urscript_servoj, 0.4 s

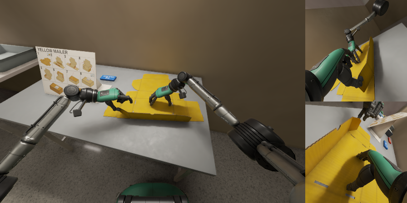R joints 58 20 -45 68 76 -75 -60, 572 -48 795, 2 3 -100, 7 100 3, 96, tips 14 -11 122, 21 106 124, 4 106 125, -13 107 122, -28 104 102. L joints 27 44 -18 99 104 -65 -63, 494 144 869, 13 -47 -87, -22 84 -49, 43, tips 15 -7 118, 15 -86 119, 6 -44 74, -10 -40 66, -21 -39 60. Torso joints 220. Base. Head 0 38. Camera 149 0 1270, 69 0 -73, 0 -100 0
servoj([1.0136, 0.3480, -0.7840, 1.1815, 1.3329, -1.3095, -1.0388]) # right
rq_move(0) # right
set_thumb([0.014, -0.011, 0.122]) # right
set_index([0.021, 0.106, 0.124]) # right
set_middle([0.004, 0.106, 0.125]) # right
set_ring([-0.013, 0.107, 0.122]) # right
set_little([-0.028, 0.104, 0.102]) # right
servoj([0.4744, 0.7657, -0.3155, 1.7311, 1.8147, -1.1259, -1.1036]) # left
rq_move(141) # left
set_thumb([0.015, -0.007, 0.118]) # left
set_index([0.015, -0.086, 0.119]) # left
set_middle([0.006, -0.044, 0.074]) # left
set_ring([-0.010, -0.040, 0.066]) # left
set_little([-0.021, -0.039, 0.060]) # left
set_torso([0.220])
set_base([0.000, 0.000, 0.0000])
set_head([0.0007, 0.6639])

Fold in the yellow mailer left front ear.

servoj([1.0088, 0.3369, -0.7986, 1.1502, 1.3176, -1.3026, -1.0368]) # right
set_thumb([0.019, -0.008, 0.123]) # right
set_middle([0.002, 0.104, 0.127]) # right
servoj([0.6770, 0.5722, -0.4675, 1.5278, 1.7681, -1.2110, -1.1782]) # left
set_thumb([0.015, -0.007, 0.119]) # left
set_torso([0.219])
set_base([0.000, 0.000, -0.0002])
